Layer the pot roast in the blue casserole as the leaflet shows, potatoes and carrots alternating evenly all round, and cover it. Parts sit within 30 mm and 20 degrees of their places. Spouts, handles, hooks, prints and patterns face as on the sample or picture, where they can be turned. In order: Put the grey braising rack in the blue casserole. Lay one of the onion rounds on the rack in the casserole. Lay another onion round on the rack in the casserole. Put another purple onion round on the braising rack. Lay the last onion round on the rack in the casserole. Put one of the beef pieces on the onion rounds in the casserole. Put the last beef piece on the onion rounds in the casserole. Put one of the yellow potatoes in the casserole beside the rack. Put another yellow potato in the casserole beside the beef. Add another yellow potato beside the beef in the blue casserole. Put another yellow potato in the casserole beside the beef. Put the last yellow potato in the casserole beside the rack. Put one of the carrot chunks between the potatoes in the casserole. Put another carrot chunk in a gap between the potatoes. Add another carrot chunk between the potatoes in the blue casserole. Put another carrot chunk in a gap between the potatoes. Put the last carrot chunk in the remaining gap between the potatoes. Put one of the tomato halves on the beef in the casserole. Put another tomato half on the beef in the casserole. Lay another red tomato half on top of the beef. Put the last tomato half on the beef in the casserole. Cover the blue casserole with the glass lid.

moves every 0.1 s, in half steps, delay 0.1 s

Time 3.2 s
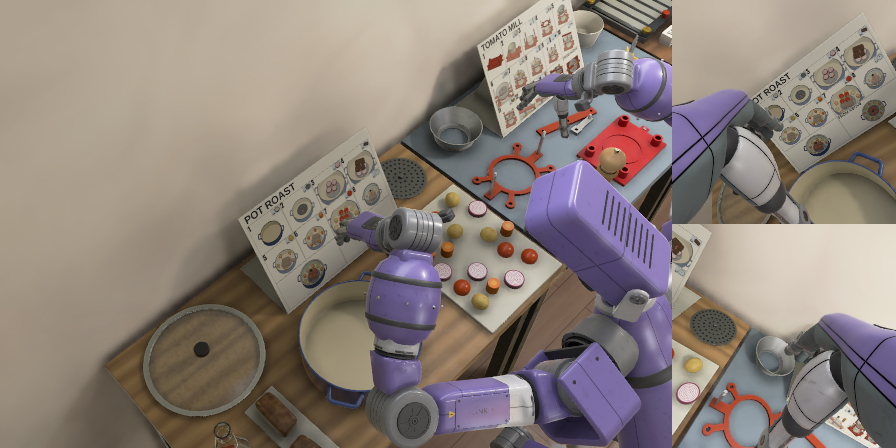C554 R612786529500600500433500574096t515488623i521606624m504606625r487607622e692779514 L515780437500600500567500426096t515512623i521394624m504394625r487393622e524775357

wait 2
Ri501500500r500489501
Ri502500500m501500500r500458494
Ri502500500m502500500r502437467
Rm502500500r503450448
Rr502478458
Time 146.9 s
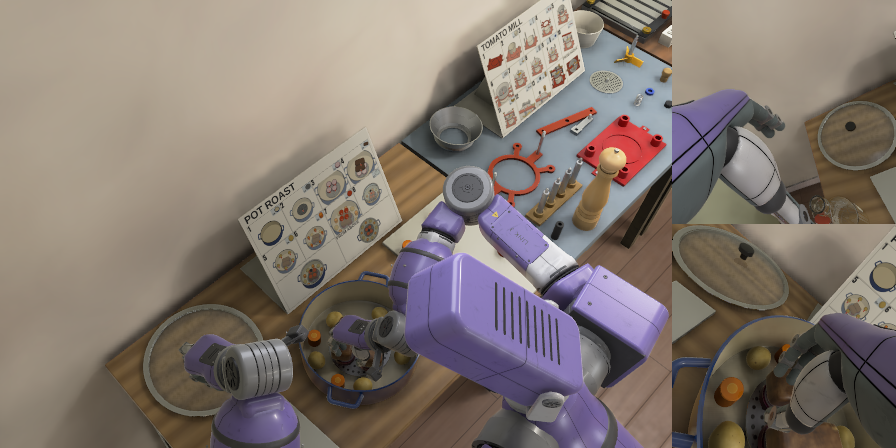C554 R506840416500600500420500560033t515523625i524571625m506570625r490540566e564766462 L456757365500600500581500441096t515512623i523394624m506394625r490460567e477765302

R567480586500498498500e616480550
R567486586500496498500e628492544
R567492586e632502533
R567494586502498500500e635508521
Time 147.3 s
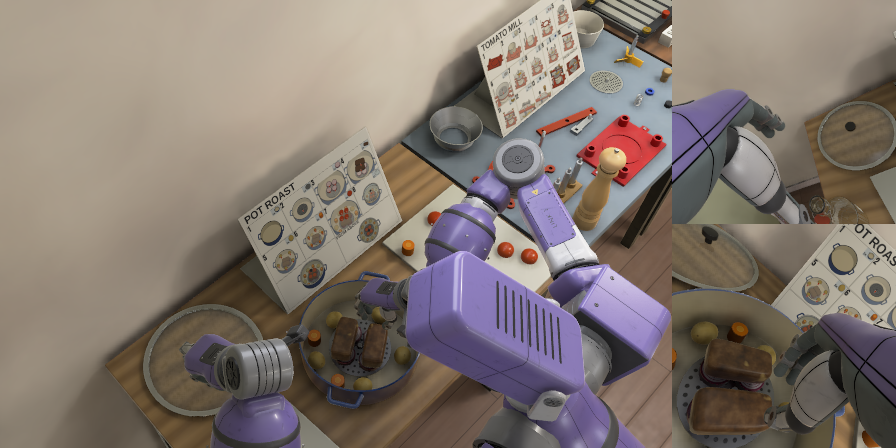C554 R519835432500600500419500559033t515523625i524571625m506570625r490540566e589762473 L456757365500600500581500441096t515512623i523394624m506394625r490460567e477765302

R565496586502498500500e635510509
R569500589500496500500e644528497
R567500586e639542483
R569502589500498498500
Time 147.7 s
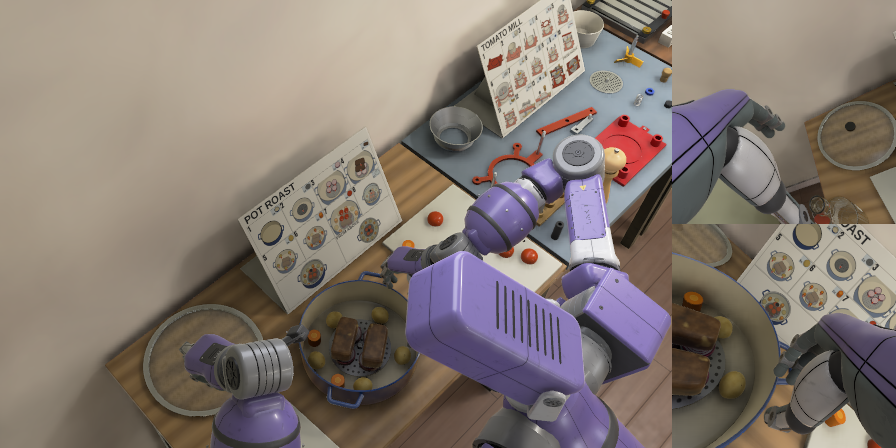C554 R533834450500600500418500557033t515523625i524571625m506570625r490540566e619765475 L456757365500600500581500441096t515512623i523394624m506394625r490460567e477765301

R569502587500498498500
R567500586
R569502589500498500500
R567504586500496500500
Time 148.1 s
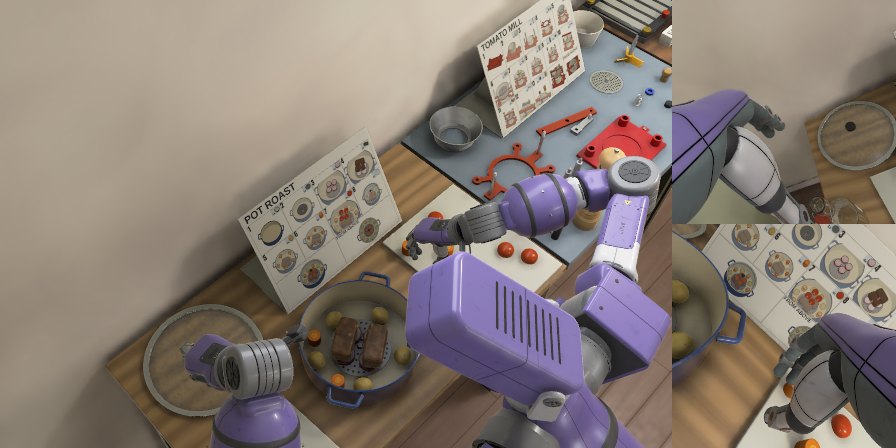C554 R550835471500600500417500556033t515523625i524571625m506570625r490540566e644773468 L456757365500600500581500441096t515512623i523394624m506394625r490460567e477765302

R559506576
R546508559
R529508537
R511504515
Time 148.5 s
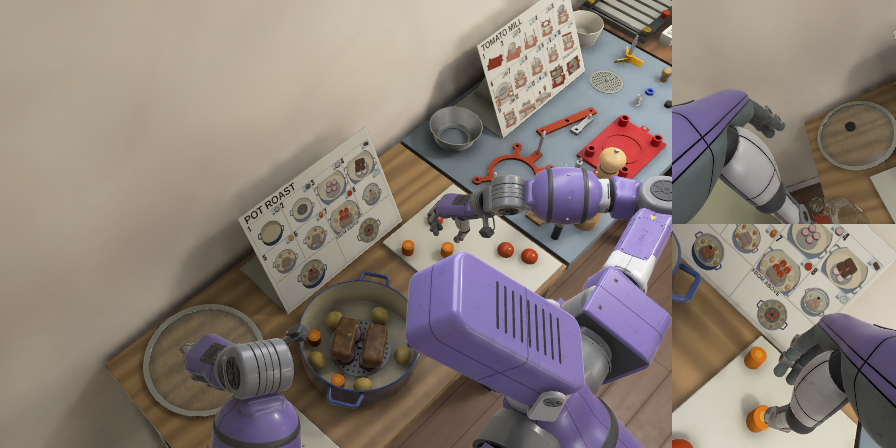C554 R562836488500600499416500554033t515523625i524571625m506570625r490540566e656778460 L456757365500600500581500441096t515512623i523394624m506394625r490460567e477765302

hold
R500500500
hold
R500514500t500497500i500504500m500504500
R500536500502500498500
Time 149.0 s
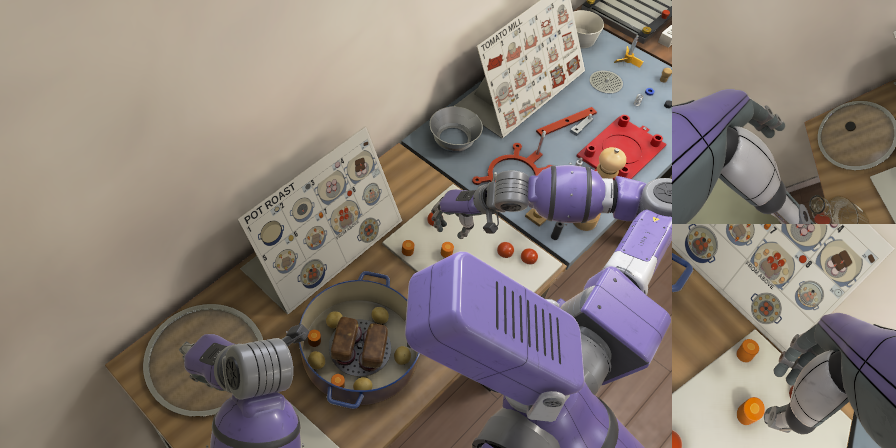C554 R564836490500600500416500554033t515523625i524571625m506570625r490540566e657778460 L456757365500600500581500441096t515512623i523394624m506394625r490460567e477765302

R500556500
R500568500
R500564500
R500548498
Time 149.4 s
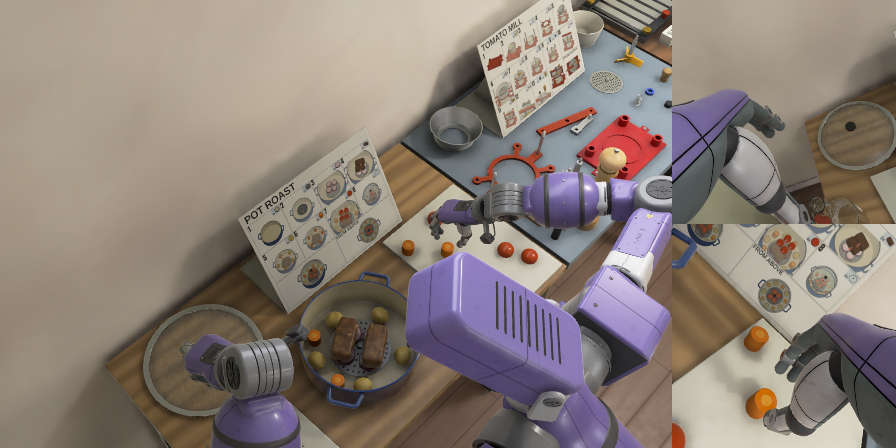C554 R564847490501600501416500554039t514520625i524574625m506574625r490540566e655777461 L456757365500600500581500441096t515512623i523394624m506394625r490460567e477765302

R500526500
R500510500
R500502500
hold
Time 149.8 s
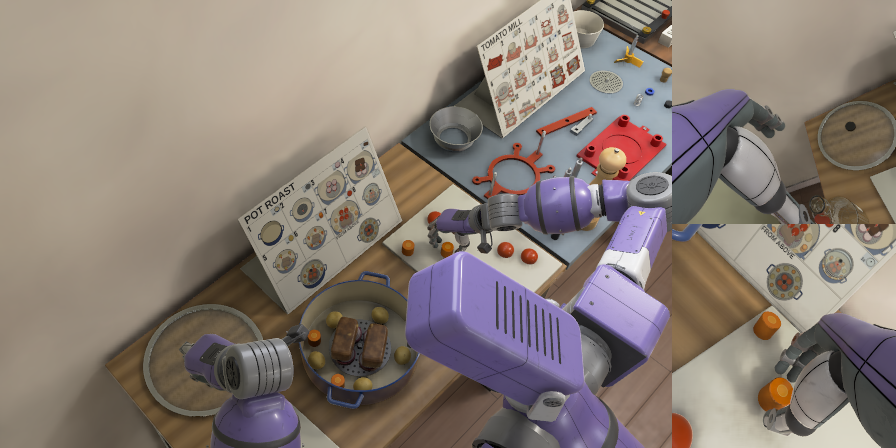C554 R564854490501600500416500554039t514520625i524574625m506574625r490540566e653777463 L456757365500600500581500441096t515512623i523394624m506394625r490460567e477765302

hold
Rt501507500i500495500m500495500
hold
Rt500507500i500495500m500495500
Rt500506500i500495500m500495500
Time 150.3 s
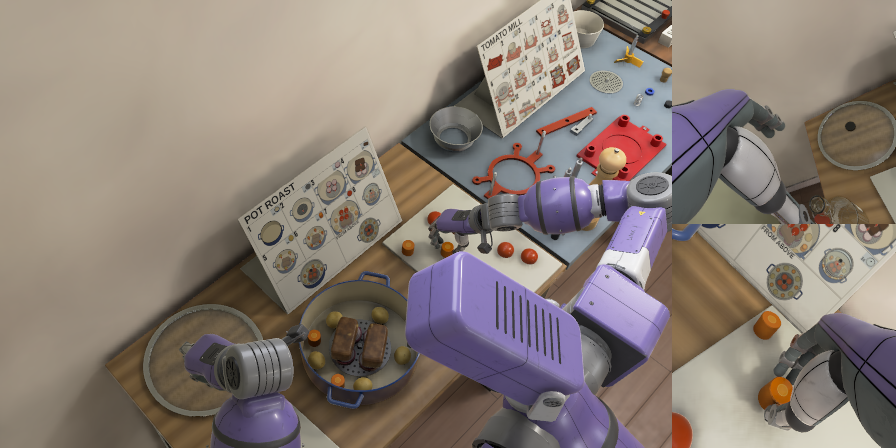C554 R564854490501600501416500554029t515525625i524570625m506570625r490540566e653777463 L456757365500600500581500441096t515512623i523394624m506394625r490460567e477765302

Rt500505500i500495500m500495500
Rt500500499i500499500m500495500
Rt500504499i500499500m500499500
Rt501509498i499497499m500498499r500500498
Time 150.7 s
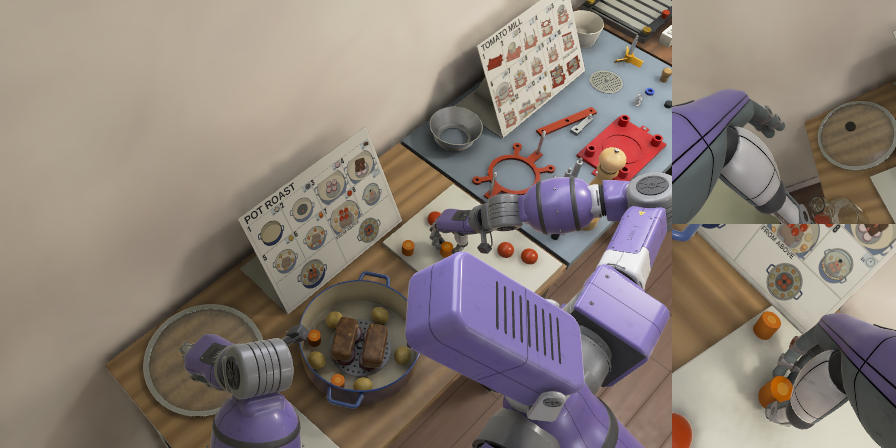C554 R564854490501600501416500554025t515527625i524568626m506566626r490540566e653777463 L456757365500600500581500441096t515512623i523394624m506394625r490460567e477765302

Rt501509498m500499499r500500497
Rm500497498
R498488500500498502500i500496499r500500497
R497464497t500506499m500497499r500500497
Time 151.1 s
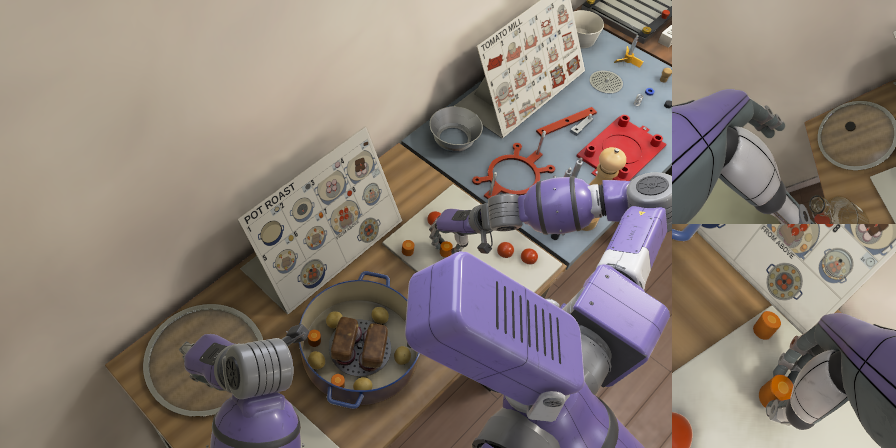C554 R564854490501600501416500554023t515529624i523568625m506567625r490540563e653777463 L456757365500600500581500441096t515512623i523394624m506394625r490460567e477765302

R493450494498498502500
R490448492498496500500r500501498
R490462492
R495482495
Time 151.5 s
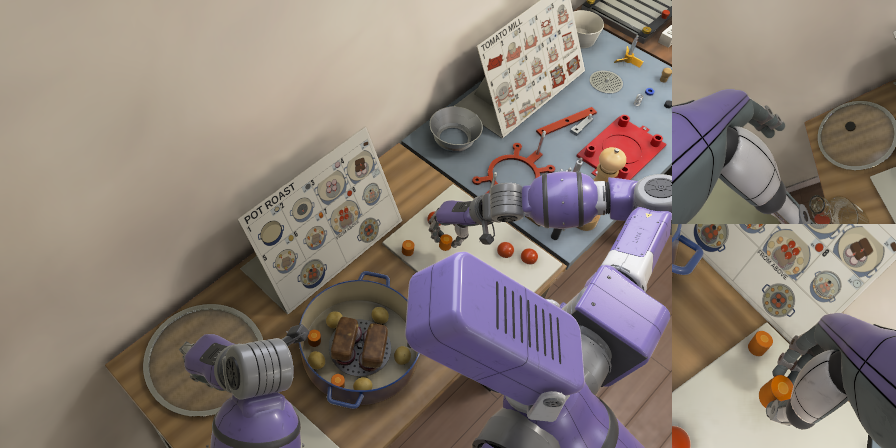C554 R562844488500600500415500552023t515529625i524568625m506567625r490541560e655777461 L456757365500600500581500441096t515512623i523394624m506394625r490460567e477765302

hold
hold
R484480490500494500500
R464460476502488500500
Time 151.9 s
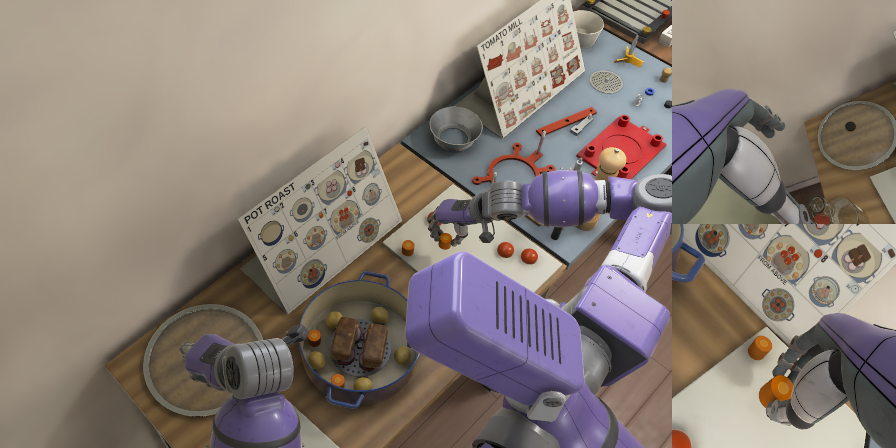C554 R562842488500600500414500552023t515529625i524568625m506567625r490541560e655777461 L456757365500600500581500441096t515512623i523394624m506394625r490460567e477765302

R441450459502480500500
R428456447500472500500
R419468439500464500500
R417482437500462500500
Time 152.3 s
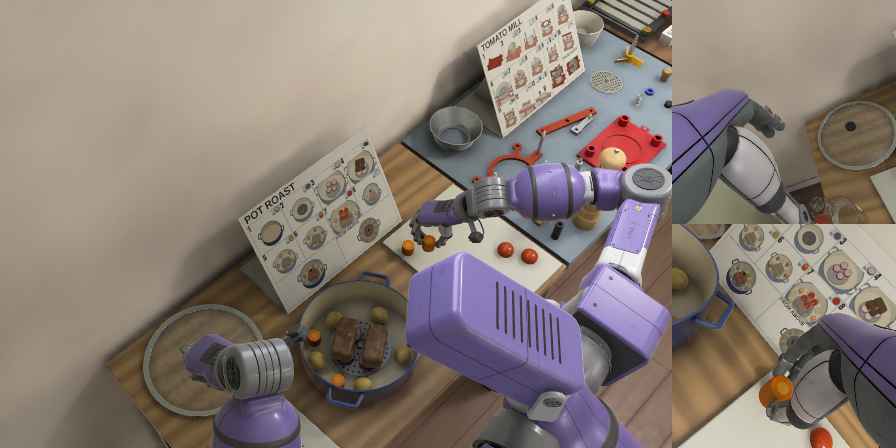C554 R549833478500600501407500536023t515529625i524568625m506567625r490541560e648774466 L456757365500600500581500441096t515512623i523394624m506394625r490460567e477765302

R419492439500462500500t501507498r500501499e421480534
R419496439498462500500e416476531
R421498440500464500500t501508498i499496499e413478522
R419502439500464502500r500500499e410484517
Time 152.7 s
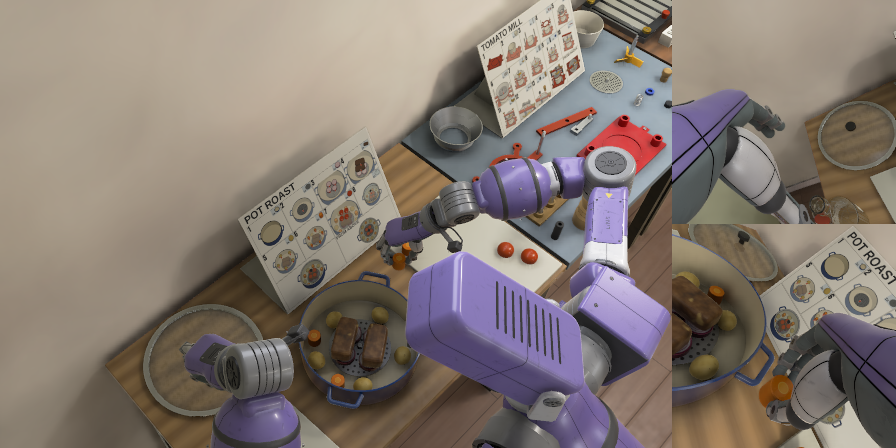C554 R533831467500600500401500511023t515529624i524568625m506567625r490542559e630770473 L456757365500600500581500441096t515512623i523394624m506394625r490460567e477765302

R419512439500464502500i499495499m500496499e405488514
R426526445500470500500r500500499
R442556457500478500500t501509498r500500499
R458582468500486502500r500501498
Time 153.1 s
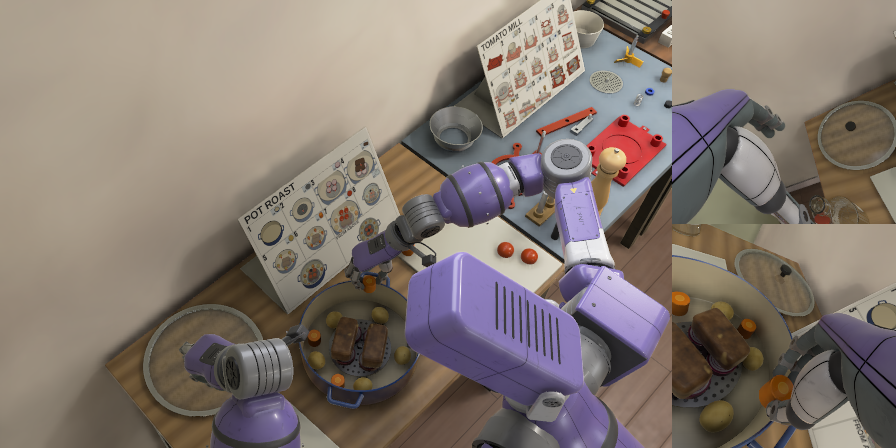C554 R515835453500600501401501484023t515529624i524568625m506566625r490542558e610767476 L456757365500600500581500441096t515512623i523394624m506394625r490460567e477765302

R478590481500492502500
R490578492
R496556499
R500536500e490512498
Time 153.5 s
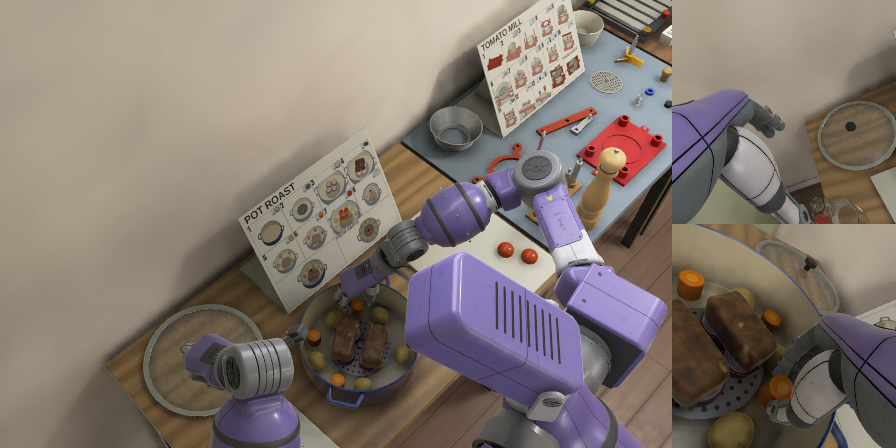C554 R510852449500600500402500479023t515529624i524568625m506566625r490543556e599775476 L456757365500600500581500441096t515512623i523394624m506394625r490460567e477765302

R502518500500500500500
hold
hold
hold
Rt500504499i500497499m500498499
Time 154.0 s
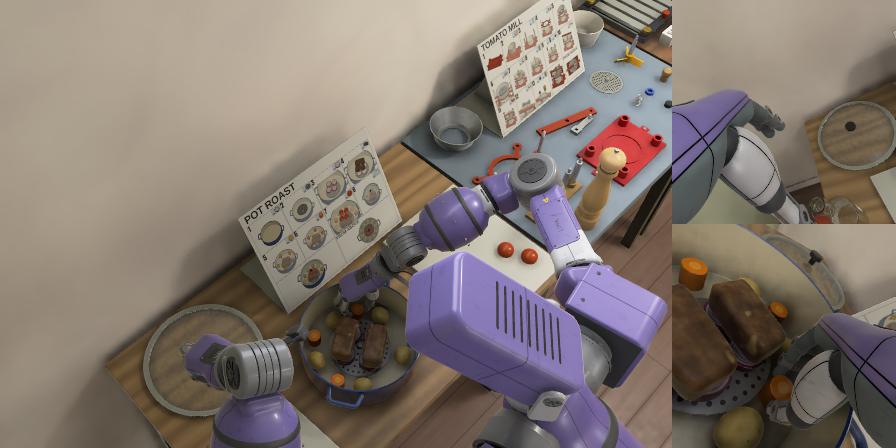C554 R510856449500600500402500479023t515529624i524568625m506566625r490543556e598777475 L456757365500600500581500441096t515512623i523394624m506394625r490460567e477765302

Rt500499500i500499500m500499500
Ri500501500m500501500
Rt500499500i500502500m500502500
Rt500499500i500503500m500503500
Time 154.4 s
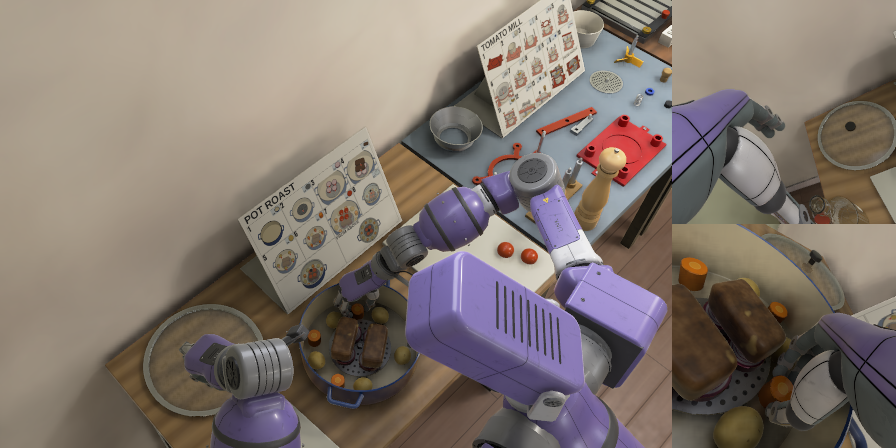C554 R510856449500600500402500479025t515527625i524568625m506567625r490543556e598777475 L456757365500600500581500441096t515512623i523394624m506394625r490460567e477765302

Rt500497500i500503500m500503500
Rt500496500r500499501
Ri499500500r500499505
Ri500499500r500497507
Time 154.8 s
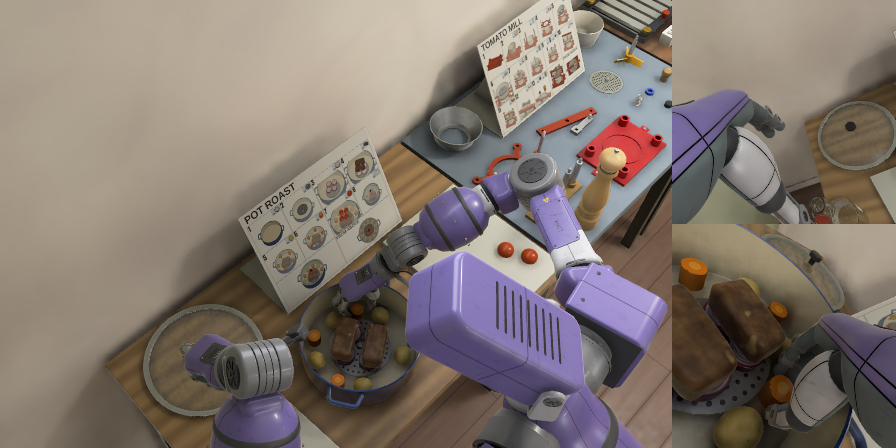C554 R510856449500600500402500479032t515524625i524572625m506570625r490543557e598777476 L456757365500600500581500441096t515512623i523394624m506394625r490460567e477765302

Rr500498507
R500492500r500499505
R500474500
R510450502
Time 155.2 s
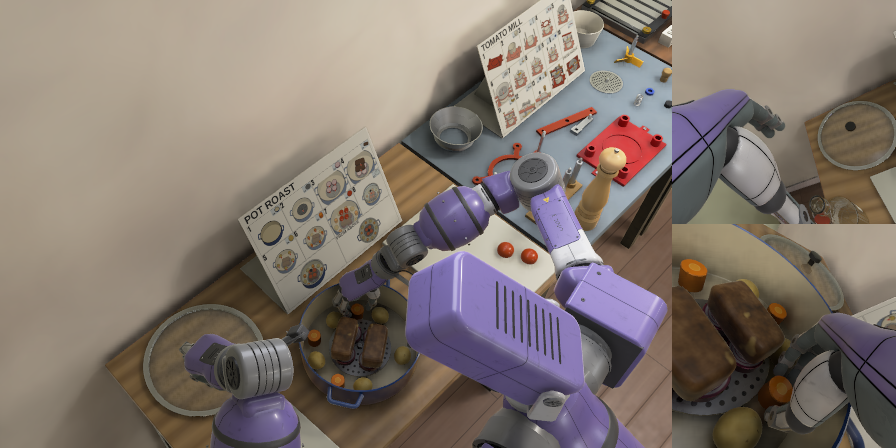C554 R510855449500600500402500479032t515523625i524571625m506570625r490540564e598777476 L456757365500600500581500441096t515512623i523394624m506394625r490460567e477765302

R523430505r500500501
R547422508
R571434513
R592450518
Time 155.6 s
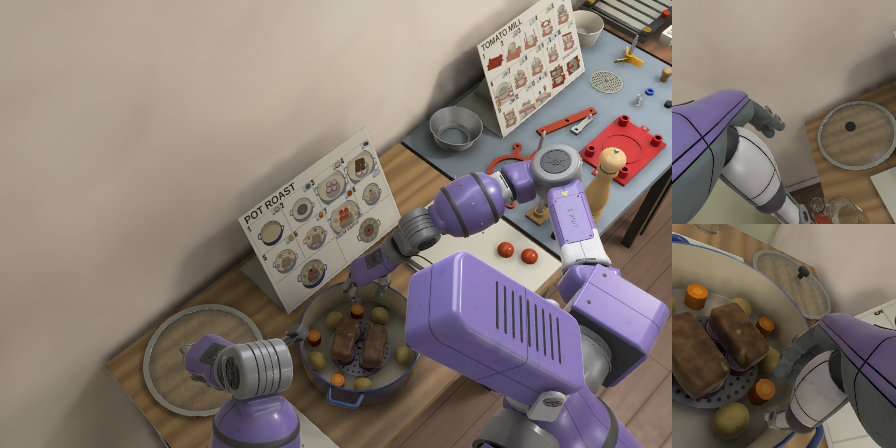C554 R517840451499600500402500479032t515523625i524571625m506571625r490540566e607771476 L456757365500600500581500441096t515512623i523394624m506394625r490460567e477765302

R604472521
R608488521
R608496521
R610500522
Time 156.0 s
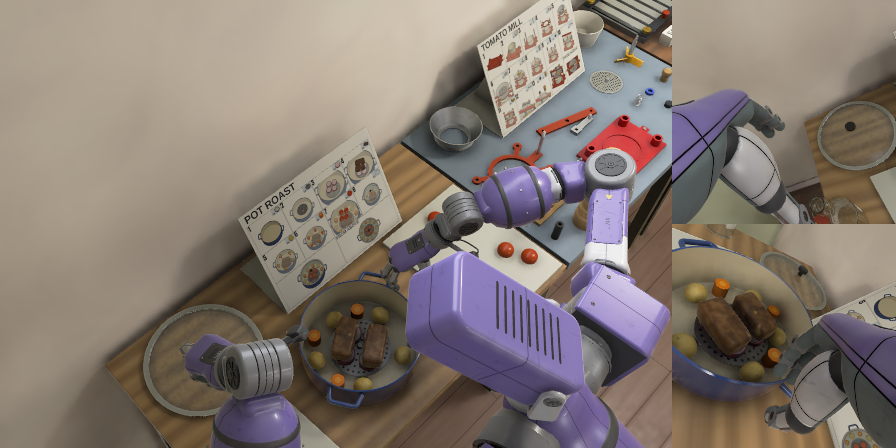C554 R539834455499600500402499479032t515523625i524571625m506571625r490540566e631772473 L456757365500600500581500441096t515512623i523394624m506394625r490460567e477765302

R610502522
R610504522e606528429
R612504522e601536420
R606504521
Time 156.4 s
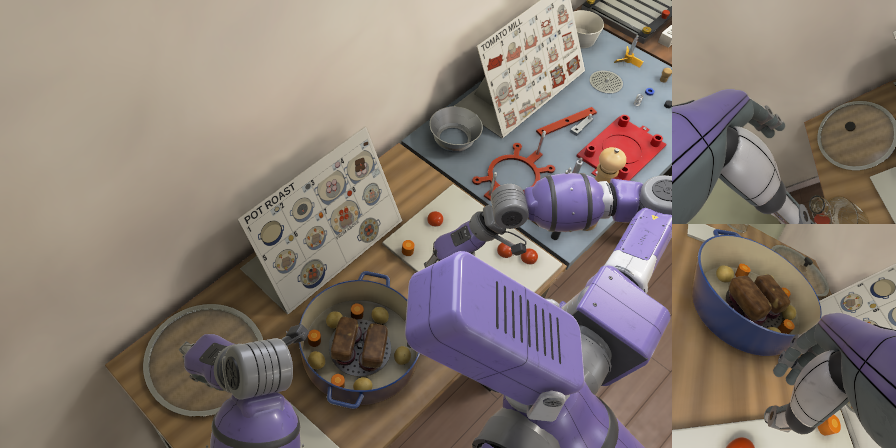C554 R560834459499600501402499479032t515523625i524571625m506571625r490540566e656777460 L456757365500600500581500441096t515512623i523394624m506394625r490460567e477765302

R606506521
R598508519
R576510517
R546510512
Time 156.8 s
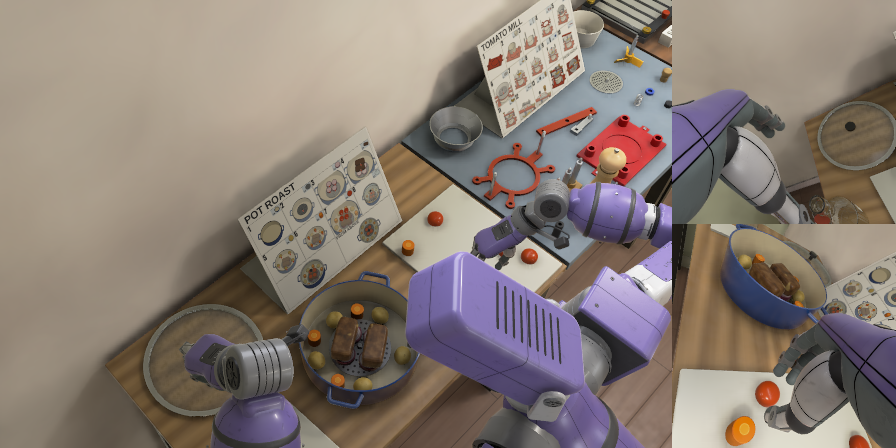C554 R582835463499600500402499479032t515523625i524571625m506571625r490540566e673783442 L456757365500600500581500441096t515512623i523394624m506394625r490460567e477765302

R521506507
hold
hold
hold
R500524498t500496500i500504500m500504500e498504502
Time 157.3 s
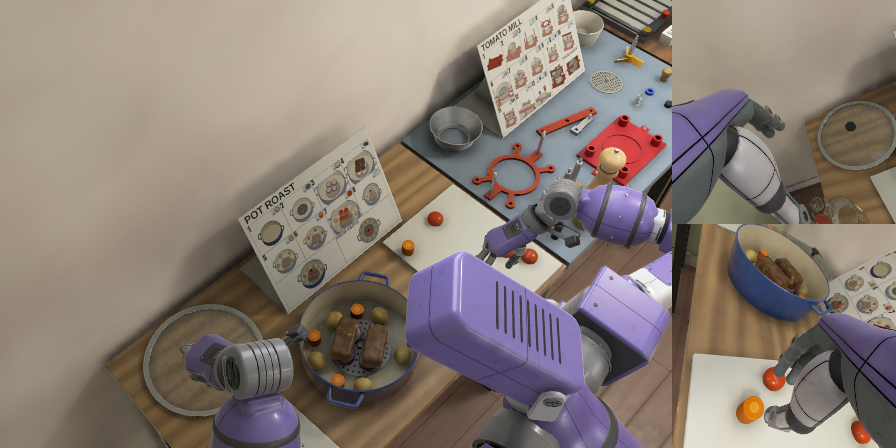C554 R588836465500600500402500479032t515523625i524571625m506571625r490540566e676783438 L456757365500600500581500441096t515512623i523394624m506394625r490460567e477765302

R500550498e497504503
R500564500e492506508
R500568500e491502512
R500554500e491500512
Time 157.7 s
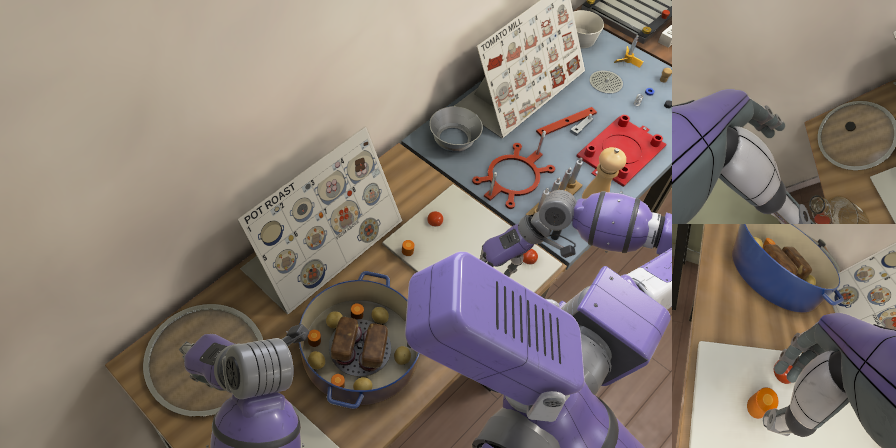C554 R588847464500600500402500479040t515520625i524574625m506574625r490540566e675784439 L456757365500600500581500441096t515512623i523394624m506394625r490460567e477765302

R500536500e494504507
R500518500e497502503
hold
hold
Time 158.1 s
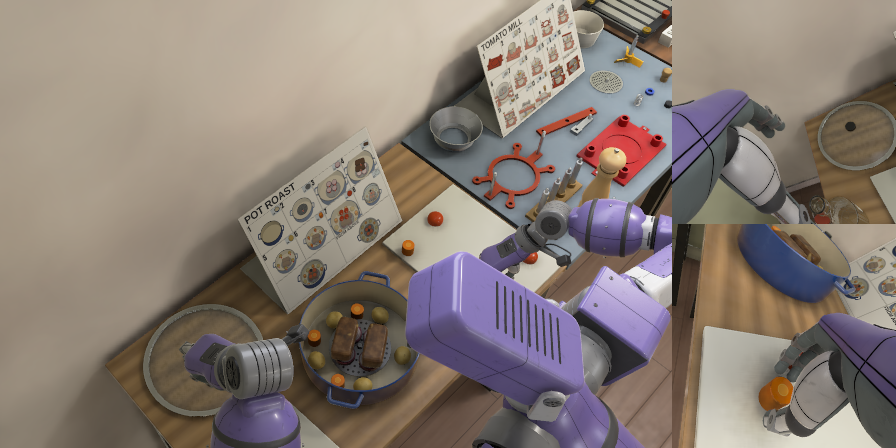C554 R588854464500600500402500479040t515519625i524574625m506574625r490540566e674784441 L456757365500600500581500441096t515512623i523394624m506394625r490460567e477765302

hold
Rt500504500i500497500m500497500
Rt500507500i500495500m500495500
Ri500495500m500495500
Rt500505500i500495500m500495500
Rt500505500i500495500m500495500
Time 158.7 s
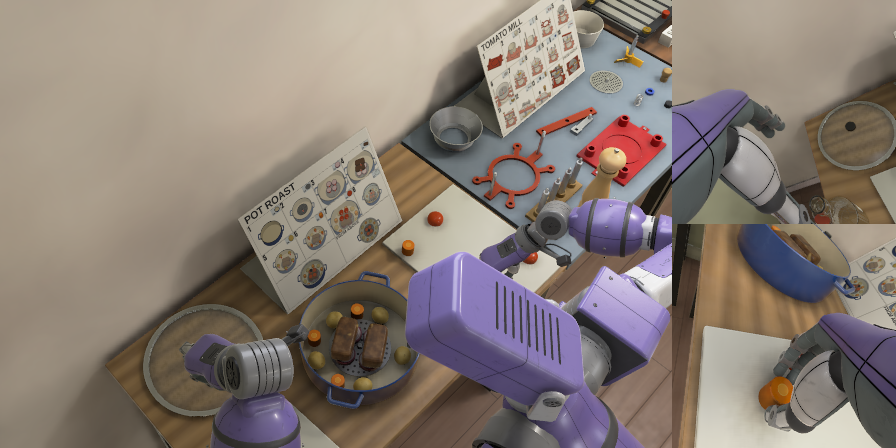C554 R588854464500600500402500479030t515525625i524570625m506570625r490540566e674784441 L456757365500600500581500441096t515512623i523394624m506394625r490460567e477765302

Rt500505500i500495500m500495500
Rt501500500i500499500m500494500
Rt501504499i499498499m500498499
Rt501509497i499496499m500497498r500500498
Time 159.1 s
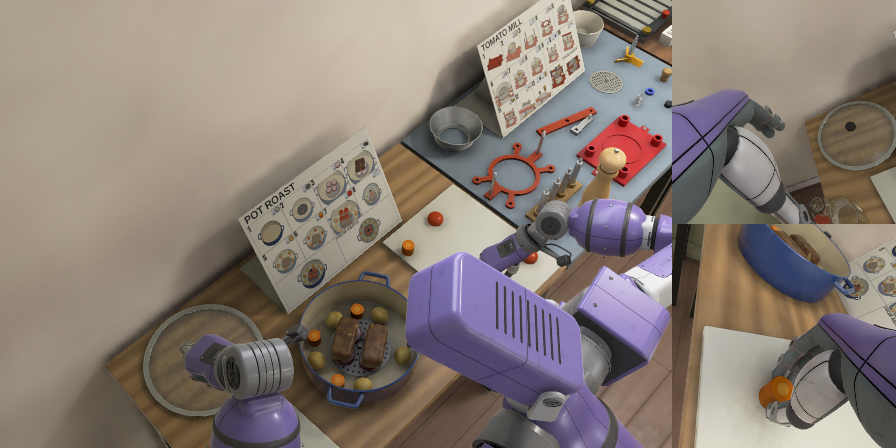C554 R588854464500600500402500479024t515527625i524566626m506566626r490540566e674784441 L456757365500600500581500441096t515512623i523394624m506394625r490460567e477765302

Rt500511497r500500497
R498496500i500495499m500496498
R496476499r500500497
R493454496500498498500r500500497
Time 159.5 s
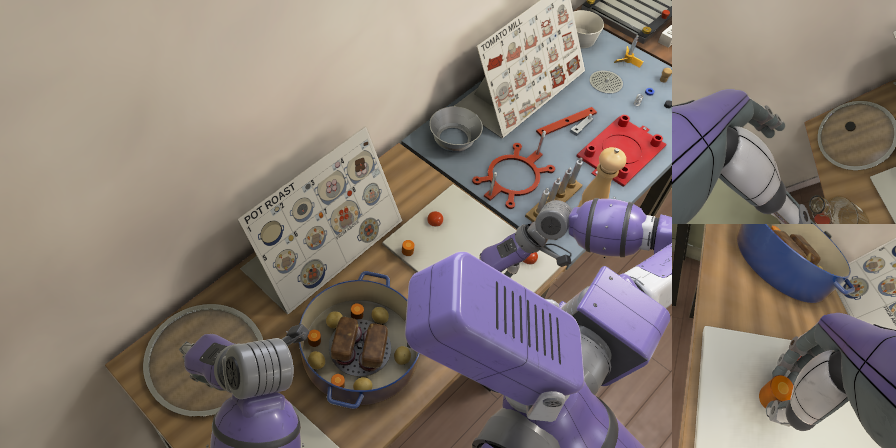C554 R588854464500600500402500479023t515529624i524567626m506566625r490540564e674784441 L456757365500600500581500441096t515512623i523394624m506394625r490460567e477765302

R485448493i499495499
R481454492498498500500r500500497
R487472495
R494488499500498500500
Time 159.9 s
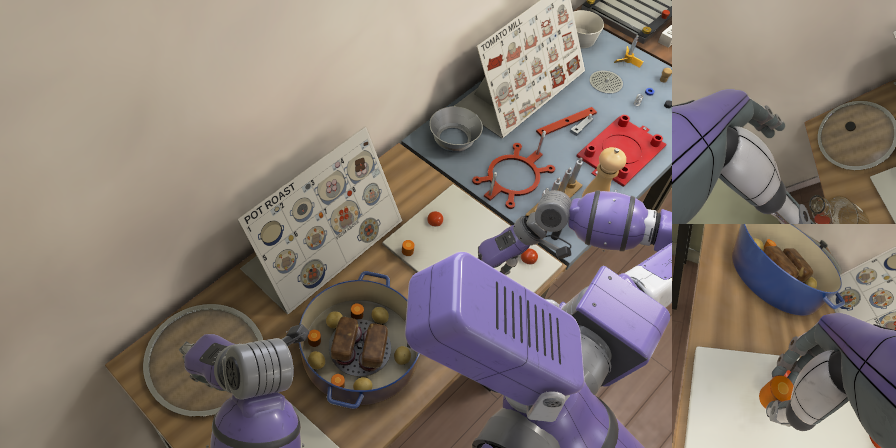C554 R586845463501600500402501478022t515529624i524566626m506566625r490540561e674783441 L456757365500600500581500441096t515512623i523394624m506394625r490460567e477765302

Rr500501498
hold
R498498500
R483484492500498502500m500496499r500501499e494504507
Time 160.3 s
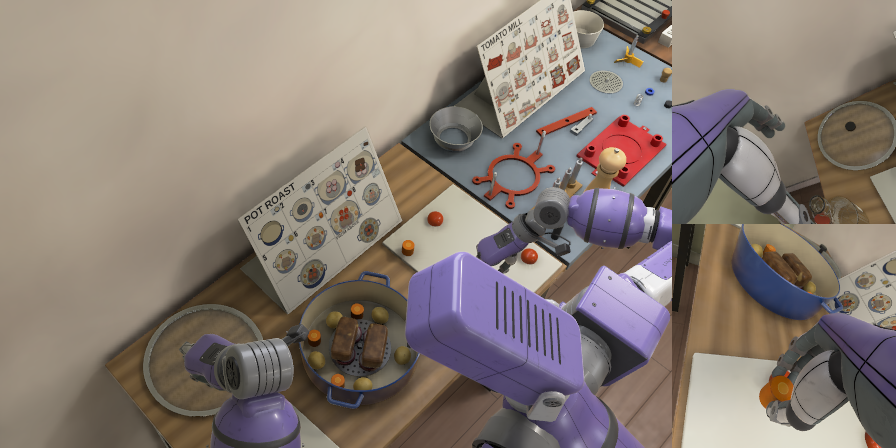C554 R585842463501600500403501477022t515528624i524566626m506566625r490541557e673782442 L456757365500600500581500441096t515512623i523394624m506394625r490460567e477765302

R465468484500496502500e485500521
R443460471500490500500e468490544
R425460461500486500500e452484561
R413466450500482500500e437478572
